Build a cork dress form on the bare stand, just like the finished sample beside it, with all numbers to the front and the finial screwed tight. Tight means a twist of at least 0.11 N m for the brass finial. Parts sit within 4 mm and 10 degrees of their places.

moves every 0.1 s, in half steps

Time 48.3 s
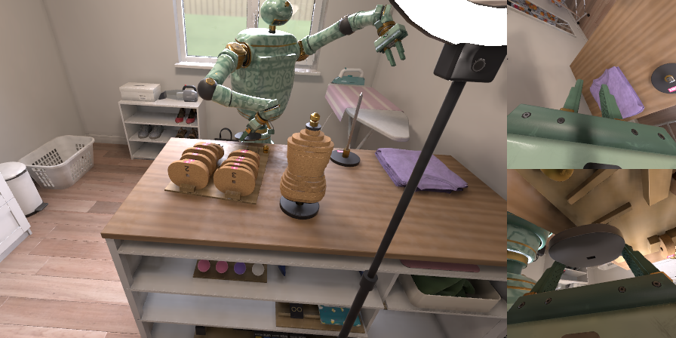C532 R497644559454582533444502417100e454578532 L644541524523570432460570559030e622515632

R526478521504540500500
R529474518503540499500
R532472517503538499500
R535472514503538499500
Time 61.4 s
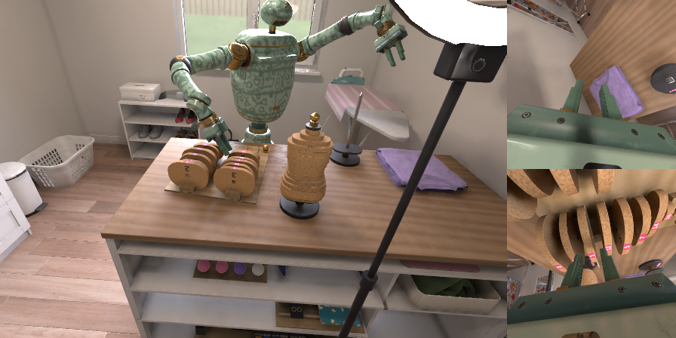C532 R479625477549587491519500598031e423560547 L644541524524570432459570558030e621516632

Re500570513
R497500501498500499500e502582514
Re506586516
Re515574511
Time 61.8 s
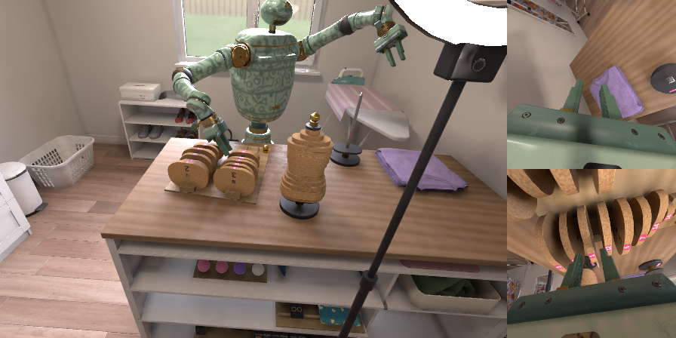C532 R479625477550586491519500598031e423574549 L644542524524570432459570558030e621515632

R501496498e526570505
R501496498499500502500e530562503
Re520536500
hold
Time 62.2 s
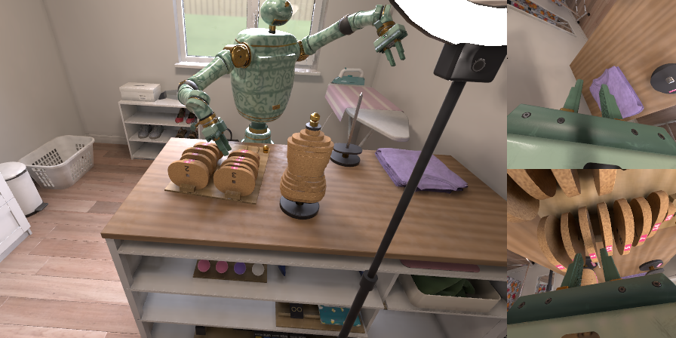C532 R478625477549587491519500598031e428586550 L644542524524570432459570558030e621515632

hold
hold
hold
R510512498498500495497
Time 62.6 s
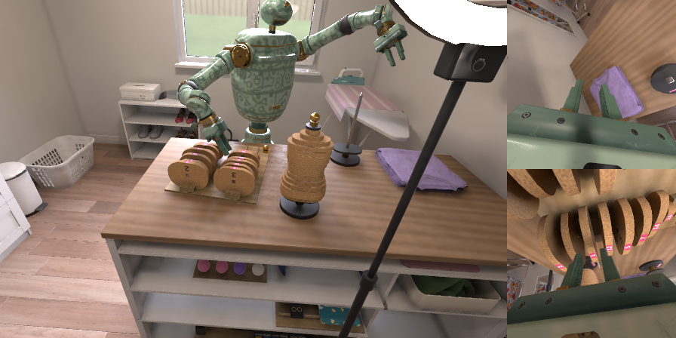C532 R479625477549587490519500598031e428586550 L644541524524570432459570558030e621515632

R517524497498500490500
R522532495498498490500
R523534493499498488500
R522532495497500488500
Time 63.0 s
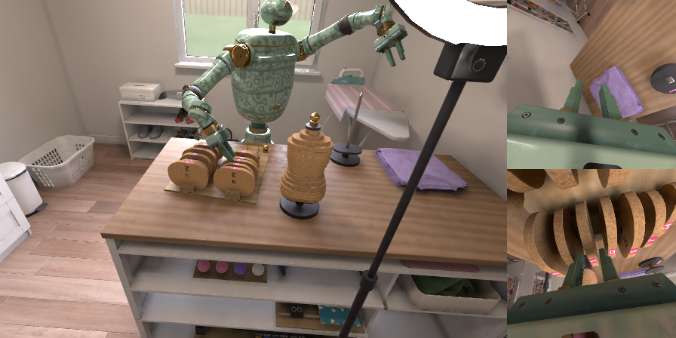C532 R484633476556582490518499598028e432592550 L644542524524570432459570558030e621515632

R519530498498500490500
R512518499498500495497
R504504500499500497497
R500498500
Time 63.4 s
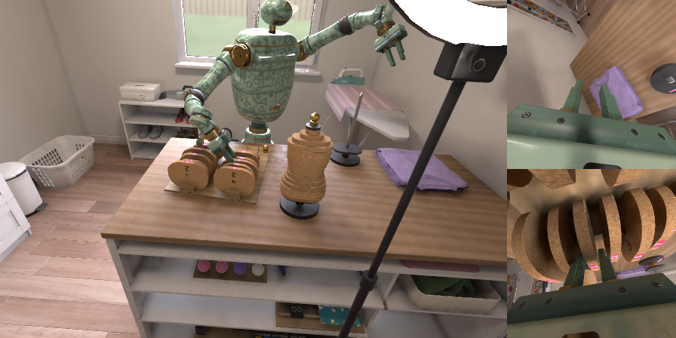C532 R486636476559580490518500598025e435595551 L644541524524570432459570558030e621515632

hold
hold
R499498502499500502483
hold
hold
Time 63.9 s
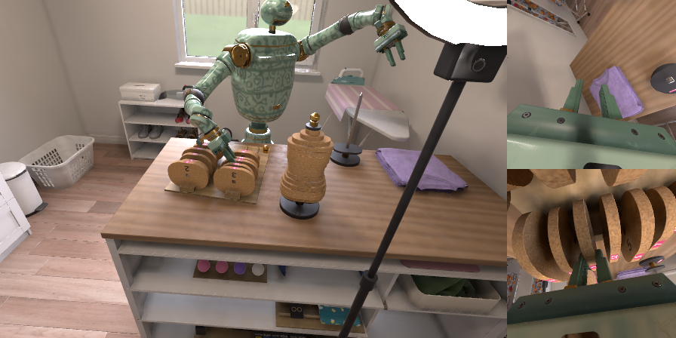C532 R486636476559580489518500598015e434595551 L644541524524570432459570558030e621515632

hold
R500496500
R500474500
R504448502498500499500
R516424509491500500500
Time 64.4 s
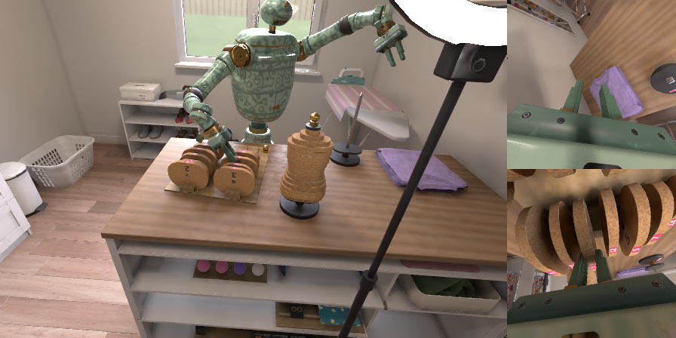C532 R486631475559580489518501598015e433593551 L644542524524570432459570558030e621515632

R530410516484500501500e477478507
R544406520477498503500e481484507
R555406523472498503500e486484502
R566414528471496502500e492488498
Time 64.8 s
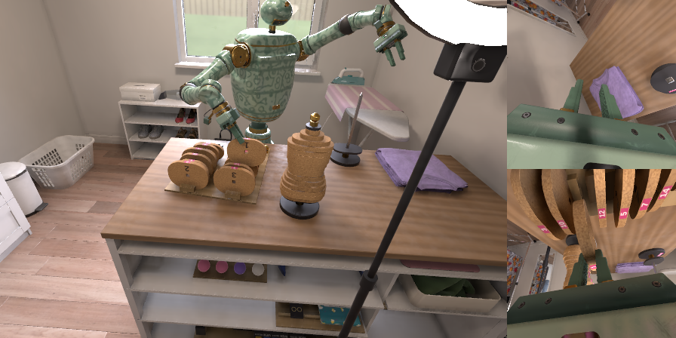C532 R495611479557579476517517597015e428589552 L644542524524570432459570558030e621515632

R573422533469496501500e500494496
R582434537466496502500e510502492
R587444540464494501500
R594454541464494501500
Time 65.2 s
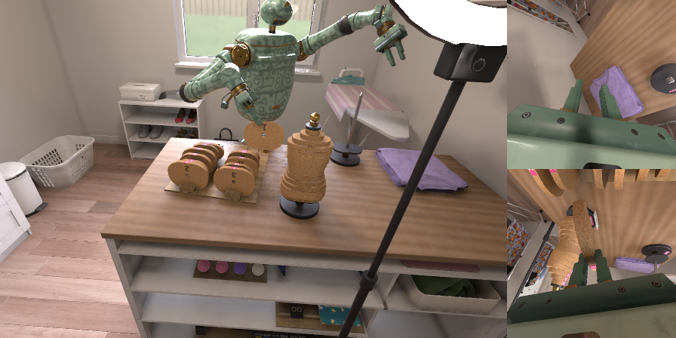C532 R512597486556572459514541590015e430588550 L644541524524570432459570558030e621515632

R597462542462494500500e543522478
R596466544462492500500e559534476
R598466545462492500500e573540476
R598464545462494500500e586540476
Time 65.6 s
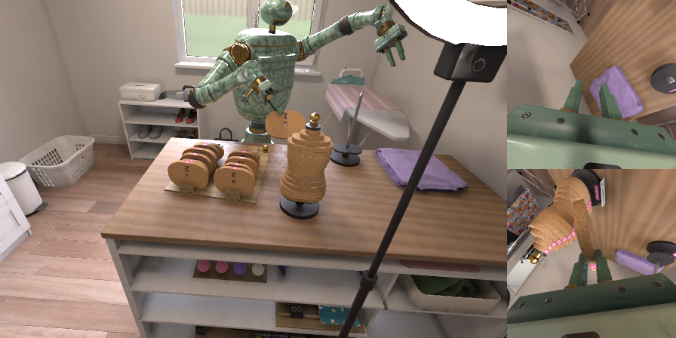C532 R533589496558559444509564576015e442594545 L644542524524570432459570558030e621515632

R598464545462494500500e595538480
R598464545464494501500e602536485
R597464547463494503500e605532491
R597464547462494502500
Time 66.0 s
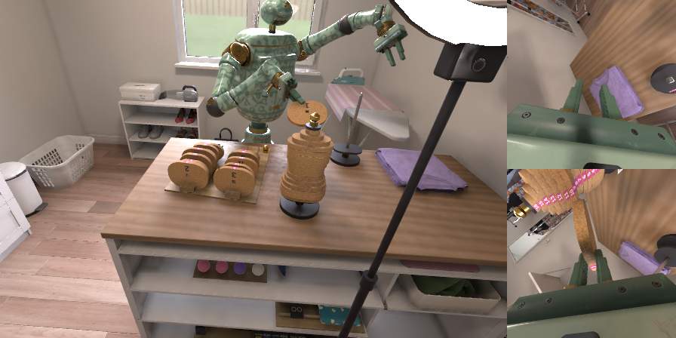C532 R554582505560543432505582556015e464601541 L644541524524570432459570558030e621515632

R597464547462494500500
R597464549464494501500
R595466552466496502500
R596470555469498501500
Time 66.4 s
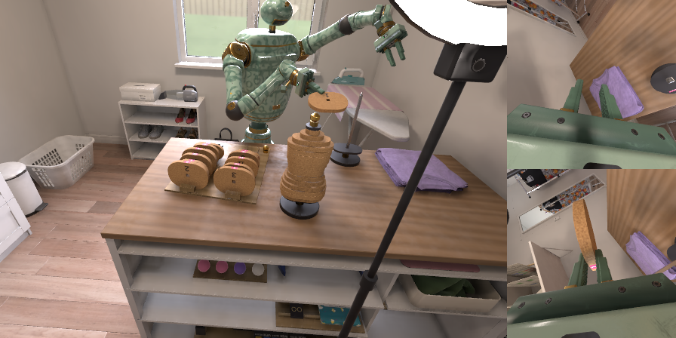C532 R575574516562525425502594533015e485604543 L644542524524570432459570558030e621515632

R595472557471498502500
R592476558473500501500
R591480561475504502500e592484525
R589484565479506502500e595482533
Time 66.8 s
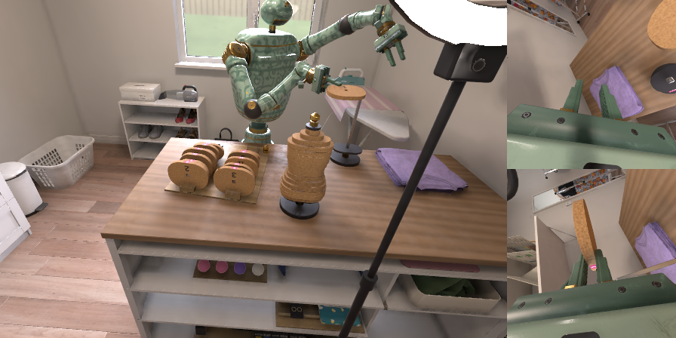C532 R595569528560510421501599513015e506602548 L644541524524570432459570558030e621515632

R588486567484506501500e593482542
R584492567487508500500e590482552
R576498565489510499500e582482557
R558512551493508501500
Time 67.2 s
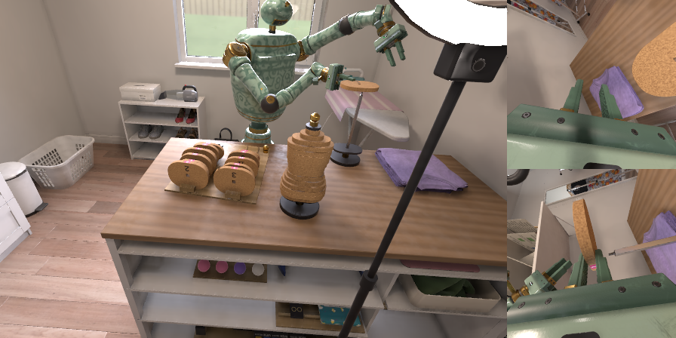C532 R613567543555501417501600502015e525598558 L644542524524570432459570558030e621515632

R539522535496506500500
R518520517
R505508504500500500500
hold
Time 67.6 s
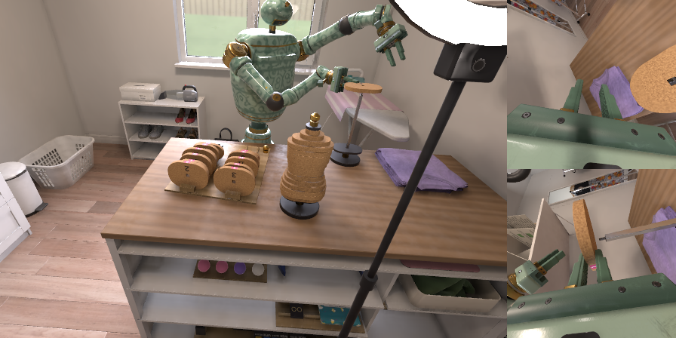C532 R619571548553499415501600500015e530598564 L644542524524570432459570558030e621515632

hold
hold
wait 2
R498500499
hold
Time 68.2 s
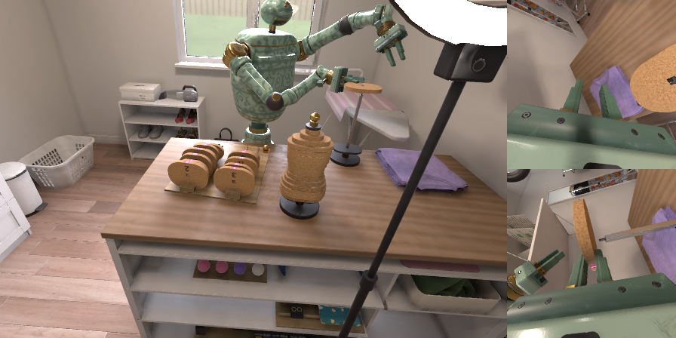C532 R618571547553500415500600500015e529598563 L644542524524570432459570558030e621515632

hold
hold
R502510501
R503522499
R503524499
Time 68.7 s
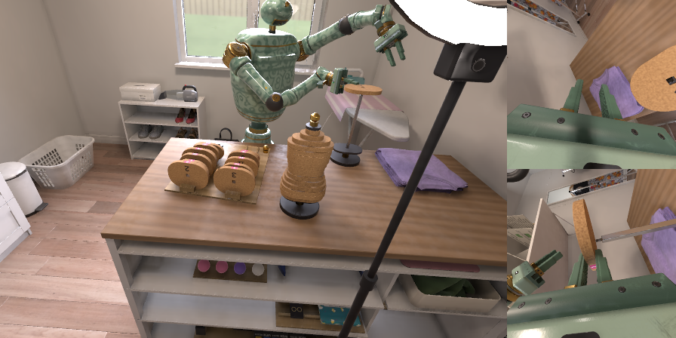C532 R619573547553500415500600500015e529599564 L644541524524570432459570558030e621515632

R501520498
R500518500
R500516500
R499510502
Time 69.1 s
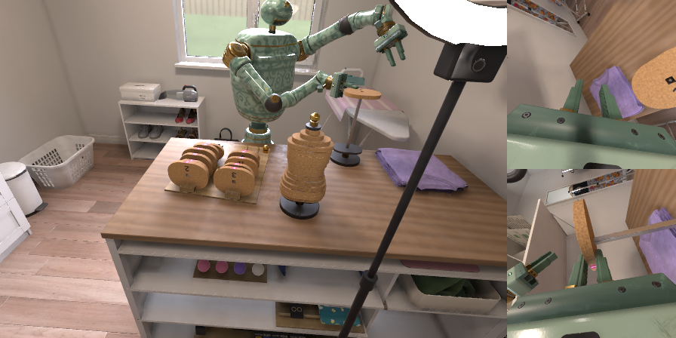C532 R619577547553499415500600500015e528600564 L644541524524570432459570558030e621515632

hold
hold
R500498500
R500504500
R500530500
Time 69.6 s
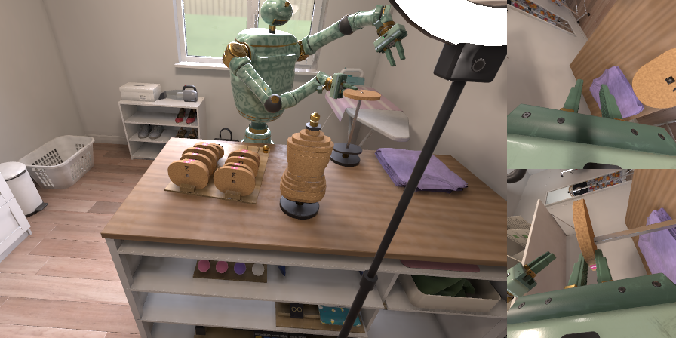C532 R619578547553500415500600500015e528601564 L644541524524570432459570558030e621515632

R500564500e485516500
R500590500e479522503
R500604500e481526509
R502612501e483528514
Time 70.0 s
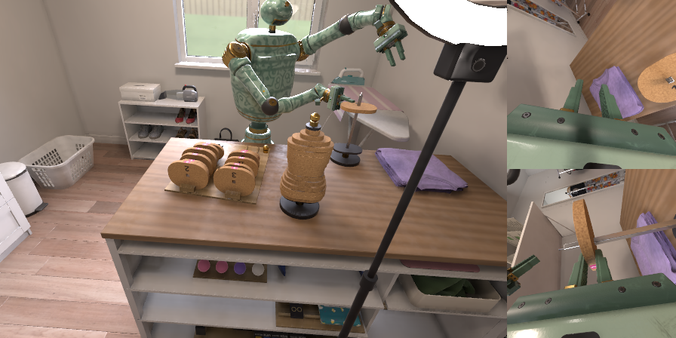C532 R619596547553499415501600500015e524605565 L644541524524570432459570558030e621515632

R502614501e487526518
R502614501e492522523 L500498500
R503614499e496518527
R503606499e504514530
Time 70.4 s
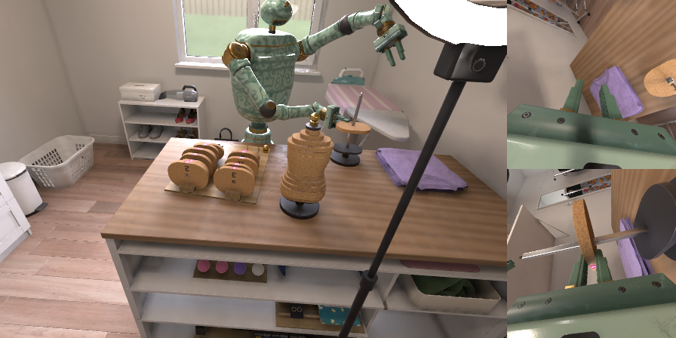C532 R619620547553499415501600499015e522610570 L644541524524570432459570558030e621515632

R503600499e509510533
R503580499e511506529
R503556499502500501510e510502522
R503528499502500501506e507500510
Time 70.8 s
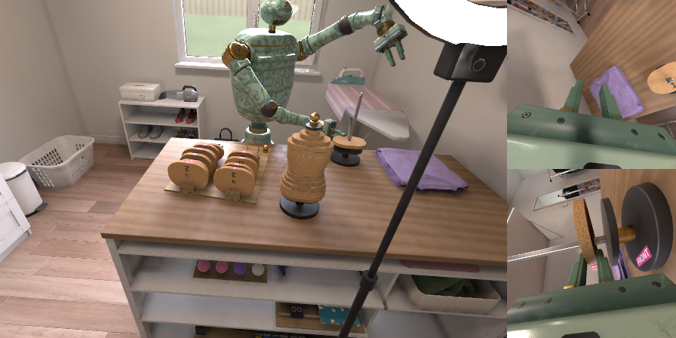C532 R619637547553499415501600499025e525612577 L644541524524570432459570558030e621515632

hold
R499498502
hold
hold
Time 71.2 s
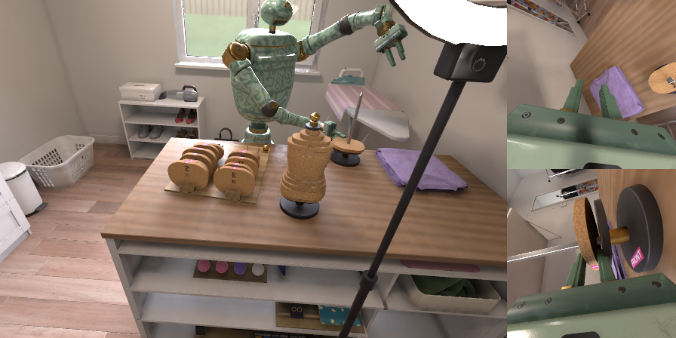C532 R619639547553500415500600500021e525612577 L644541524524570432459570558030e621515632

hold
hold
hold
R493498516500502500500
R483494532500504500500
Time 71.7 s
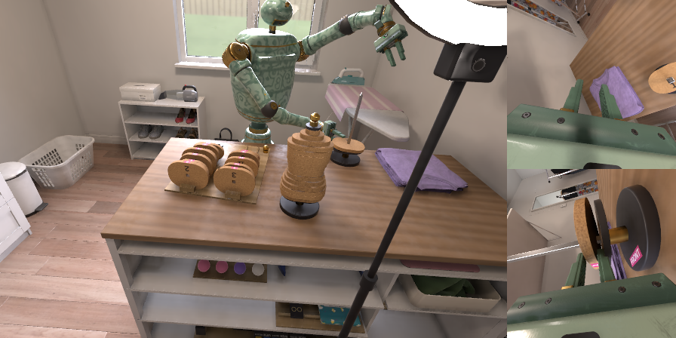C532 R618639549552500415500600500021e525612578 L644542524524570432459570558030e621515632

R482472536
R481450522503502499500
R468430494509502500500
R445434471517502501500
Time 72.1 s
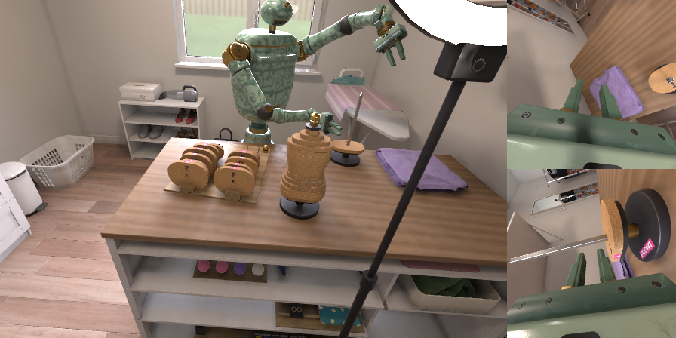C532 R612628551551505414499600506021e519615575 L644541524524570432459570558030e621515632

R426448451526502501500e427510438
R416462439530502501503e419506441
R414468439532502502500e418504449
R412470438531502503500e419502456
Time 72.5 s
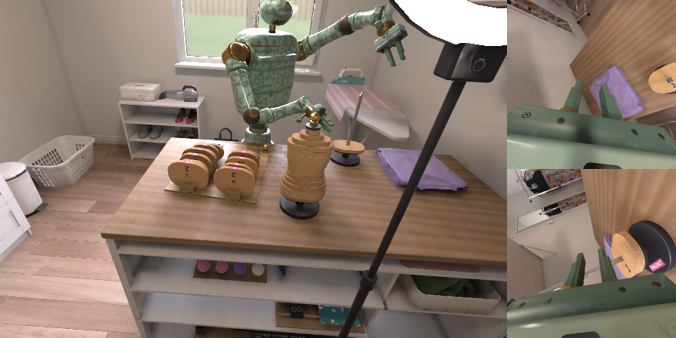C532 R595620539550526417498596528024e502617562 L644542524524570432459570558030e621515632

R412470438533502504500e423500461
R412470438534502502500e427496467
R414470439534502502500e431490468
R413472440533502504503e434484472
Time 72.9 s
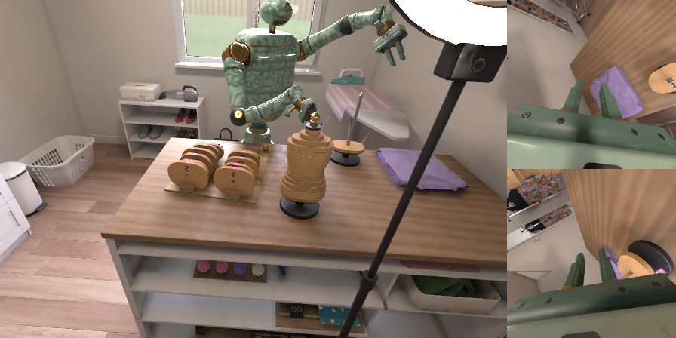C532 R577614525548547426496586551025e486616555 L644541524524570432459570558030e621515632

R410472441533502504500e434482472
R408472442531502503500e434478472
R409476445531502503500e434472472
R407476444531504503500
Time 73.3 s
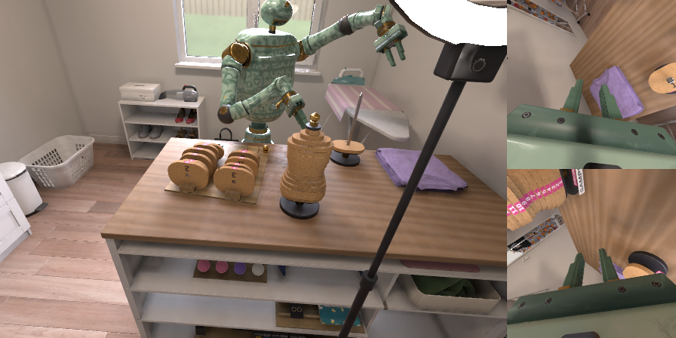C532 R558609513546564438494571570027e472611549 L644541524524570432459570558030e621515632

R404480445531504503500
R402482449530504503500
R402484451528504502500
R401486452528504502500
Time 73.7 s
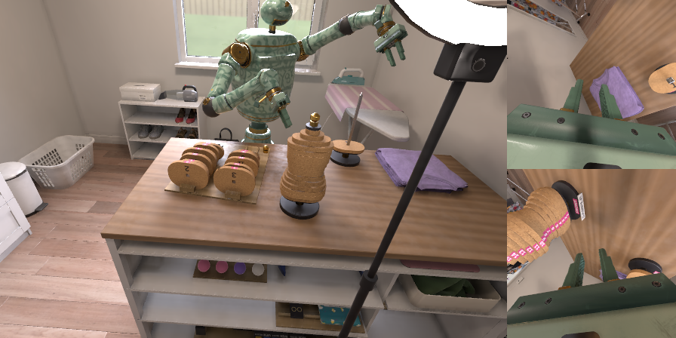C532 R538606502543576452496555583027e456602544 L644541524524570432459570558030e621515632

R398490453526504501500
R399492456526504501503e427454506
R398496458523504502500e437460513
R398498458522504501500e442462515
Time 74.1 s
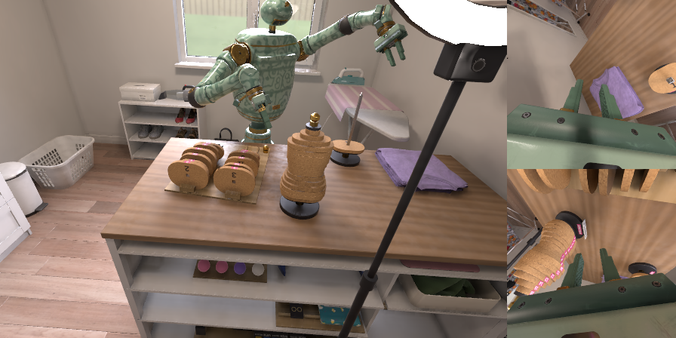C532 R516605492542584465498539592030e440592545 L644541524524570432459570558030e621515632

R397500460522506501500e449466516
R396504463519506502500e458472516
R396508463517506501500e464476516
R395510465517506501500e471480515
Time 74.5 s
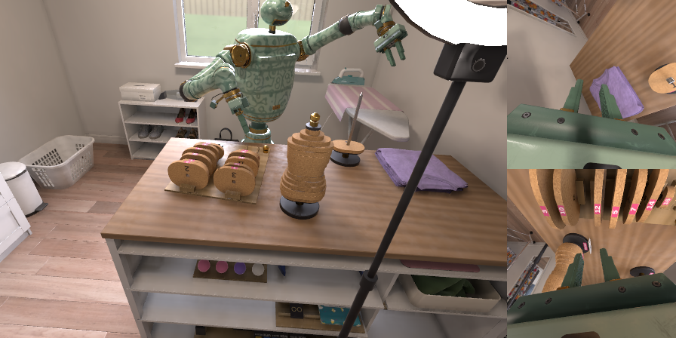C532 R494606484541588476502525597030e430585548 L644541524524570432459570558030e621515632

R394512467515508500500e477484512
R395516470514508502500e482488510
R395518470513508501500e489490506
R394520471513508501500e492490503
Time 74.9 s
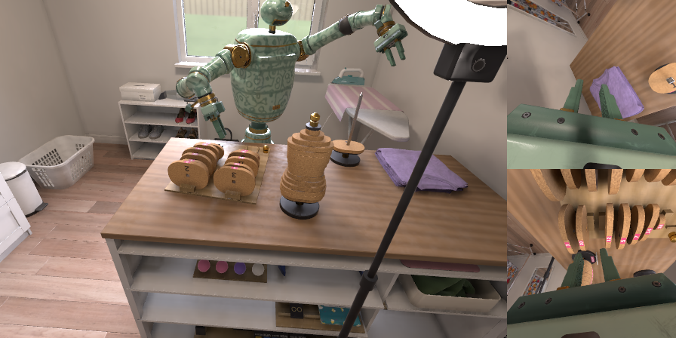C532 R471609477540590483507515599030e426583551 L644541524524570432459570558030e621515632

R393524473510508502500
R393524473510508502500
R392524472510510502500
R396524472510510502500
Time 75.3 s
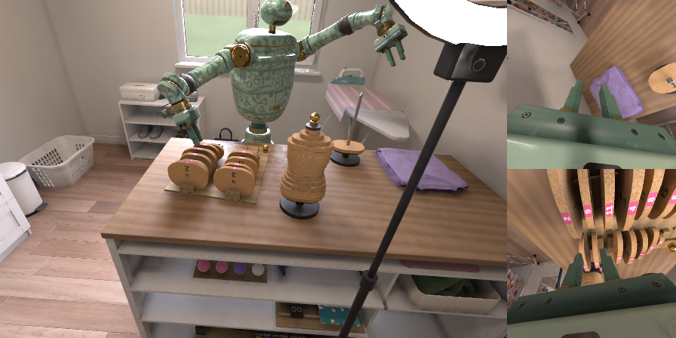C532 R449614471540591488513507599030e425579549 L644541524524570432459570558030e621515632

R406524475510508502500
R418526478508506502500
R432532480505506502500
R456542482505506502500
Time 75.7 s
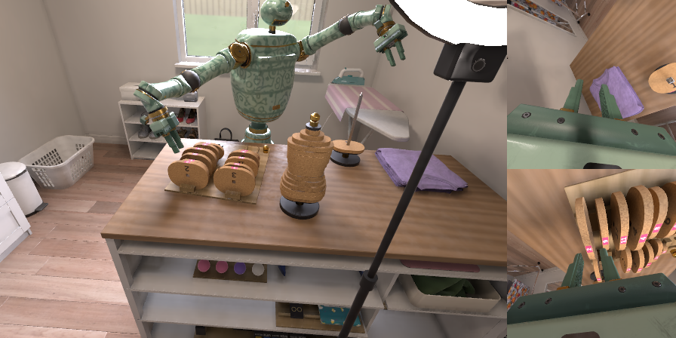C532 R433620467540591492517501598030e432573541 L644541524524570432459570558030e621515632

R479538488
R494520493
hold
hold
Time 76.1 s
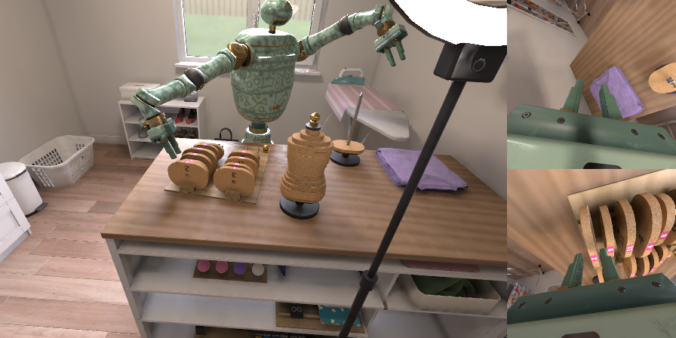C532 R431624466539592493518500598030e439569536 L644541524524570432459570558030e621515632

R500500500501500503500
hold
hold
R507516499500500500497
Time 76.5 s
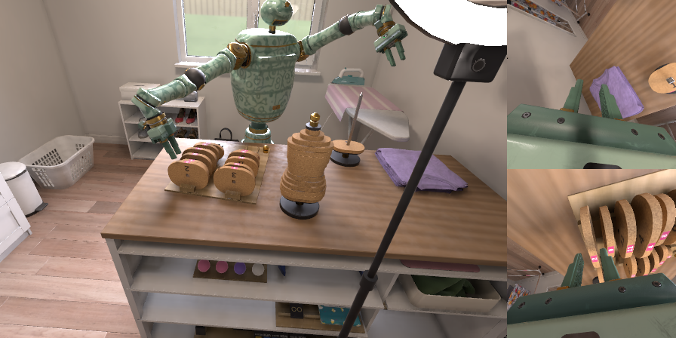C532 R432625466538592493518500598030e439569536 L644541524524570432459570558030e621515632

R512532497500500500496
R517542497
R514538498e519502491
R510524498e516496494
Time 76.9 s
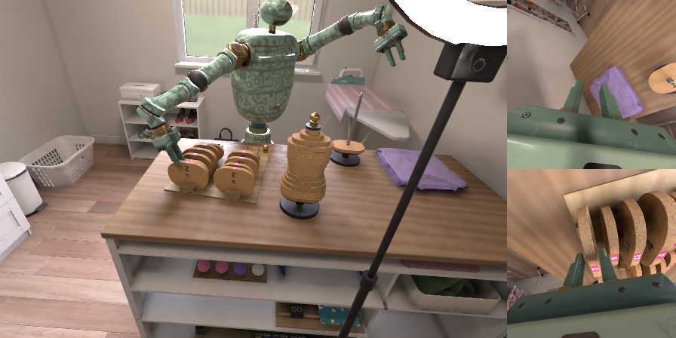C532 R435633465539592493518500598026e442571534 L644541524524570432459570558030e621515632

R503506499e506496496
hold
hold
hold
R499498502500500500481
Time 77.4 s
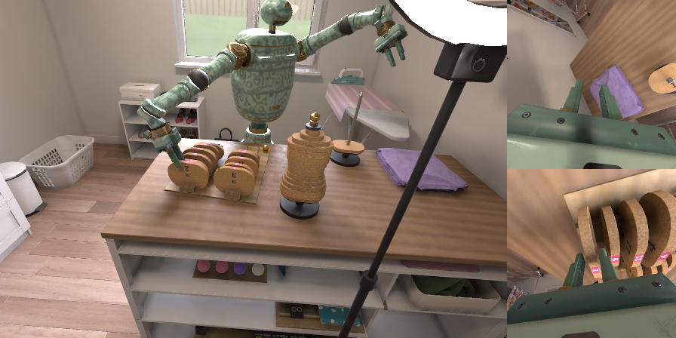C532 R435633465538592493518500598026e443570534 L644541524524570432459570558030e621516632

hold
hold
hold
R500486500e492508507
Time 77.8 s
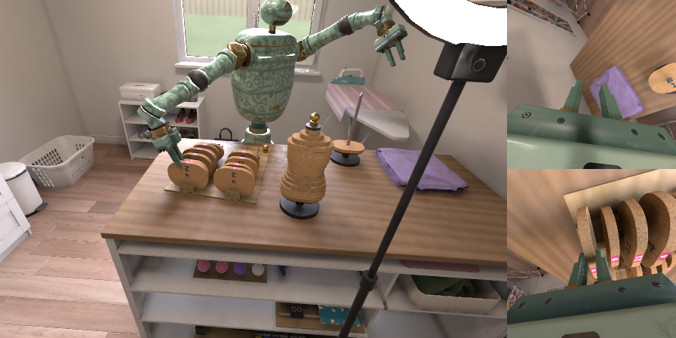C532 R435633465538592493518500598015e443570534 L644541524524570432459570558030e621516632

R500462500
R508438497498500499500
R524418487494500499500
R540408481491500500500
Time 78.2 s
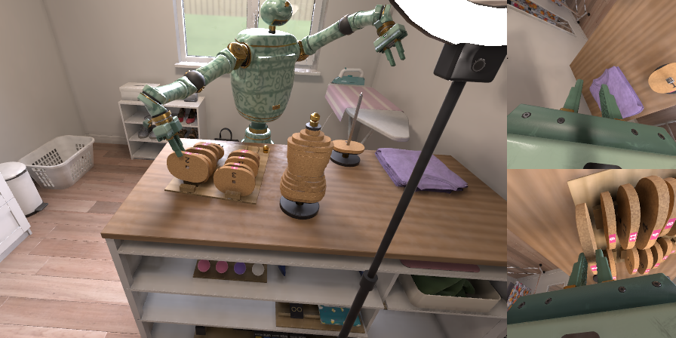C532 R438619462538592490518503598016e438572537 L644541524524570432459570558030e621515632

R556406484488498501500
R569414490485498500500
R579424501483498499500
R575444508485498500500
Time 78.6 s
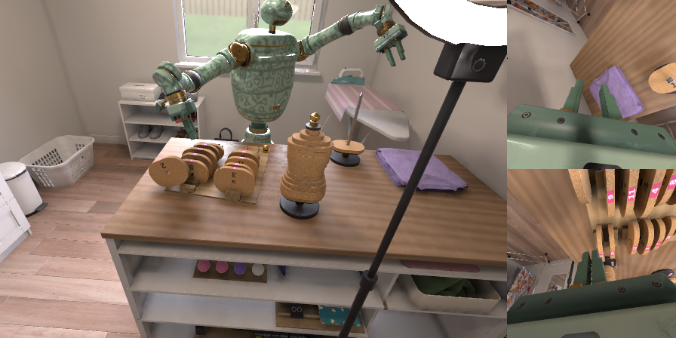C532 R453602461537591480517514597004e434573540 L644541524524570432459570558030e621515632

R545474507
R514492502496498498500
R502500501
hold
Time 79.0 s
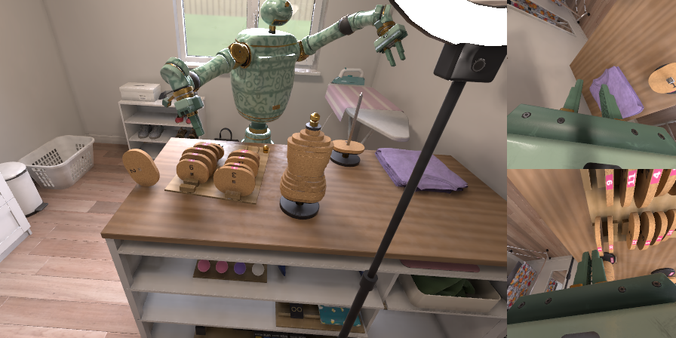C532 R456600461537590478517517597004e432574542 L644542524524570432459570558030e621515632

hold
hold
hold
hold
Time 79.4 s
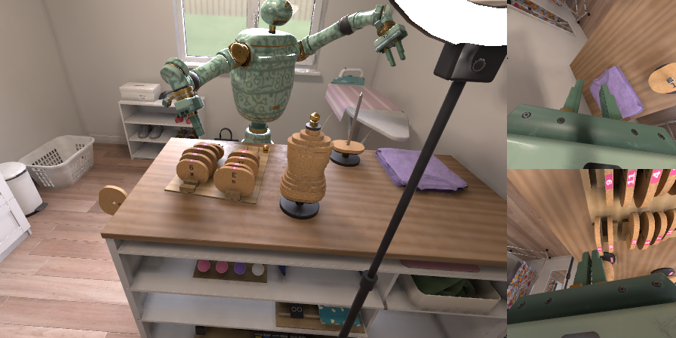C532 R456600461537590478516517597004e432574542 L644541524524570432459570558030e621515632

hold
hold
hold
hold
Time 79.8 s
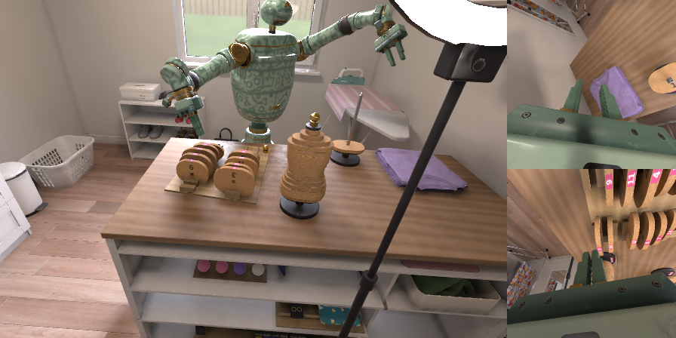C532 R456600461537590478516517597004e432574542 L644541524524570432459570558030e621515632

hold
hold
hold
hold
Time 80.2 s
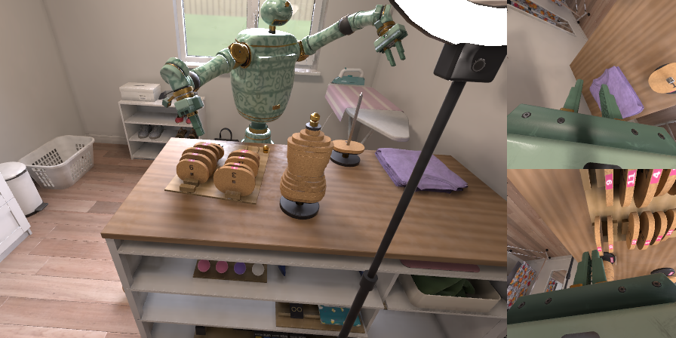C532 R456600461537590478516517597004e432574542 L644541524524570432459570558030e621515632

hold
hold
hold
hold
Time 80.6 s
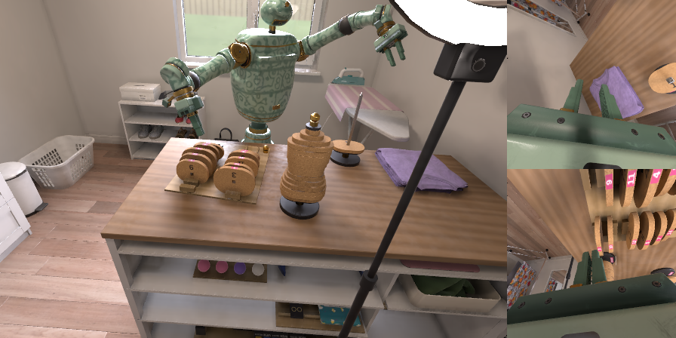C532 R456600461537590478516517597004e432574542 L644541524524570432459570558030e621515632

hold
hold
R463504518500496509500
R426512537501490518504
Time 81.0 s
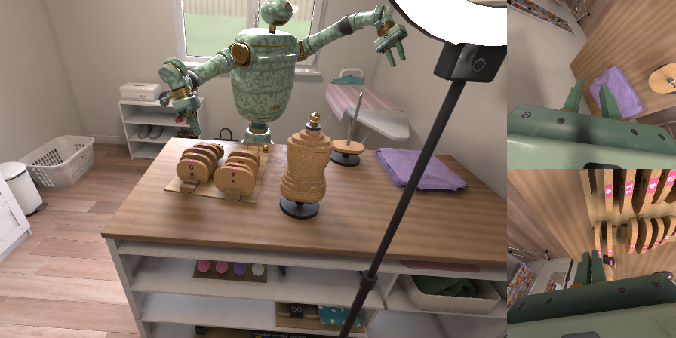C532 R451601464534592479514518597004e430573543 L645542523524570432459570558030e621515632

R404514546501486522500
R397516547502484525504
R392518549503486528500
R393518550503486528504
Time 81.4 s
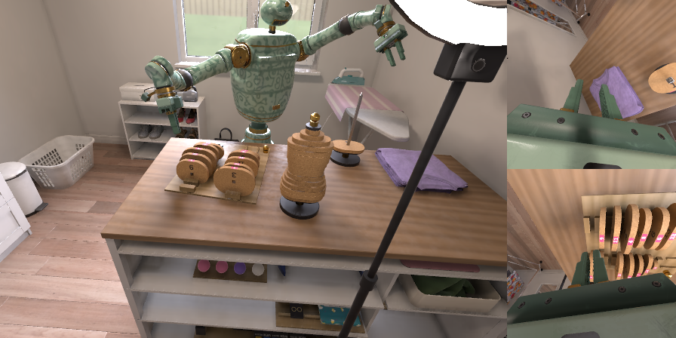C532 R429604473519597482500518598012e422575550 L644542524524570432459570558030e621515632

R391516551501486527500
R392516549503486528503
R390518549503486528500
R392518549503486528503
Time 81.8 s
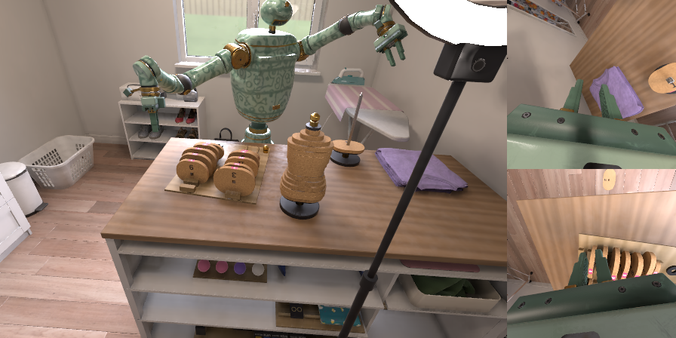C532 R406608483503599484486516598018e420581556 L644541524524570432459570558030e621515632

R391518551502486529500
R389516550502486529503
R390516549503486528500
R392516549503486528503
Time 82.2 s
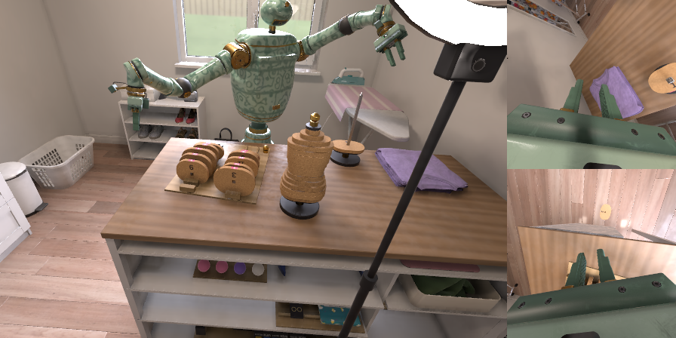C532 R383611493486598484473512596024e418586562 L644541524524570432459570558030e621515632

R392516549503486528500
R392516549503486528504
R392516548502486529500
R392516549500486529500
